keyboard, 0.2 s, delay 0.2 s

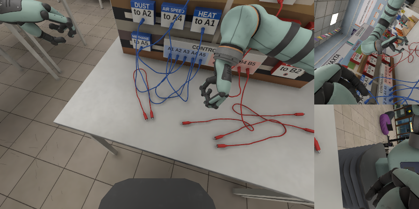R 132 331 220, -50 87 -5, 10 0 -99, 7, tips 14 25 90, 15 53 91, 5 36 62. L -208 193 302, 40 87 30, -90 43 -6, 7, tips 15 -26 90, 15 -54 91, 6 -37 63. Base. Head 0 46. Camera 501, 0 85 52, 100 0 0

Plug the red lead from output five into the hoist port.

R> a1 f39
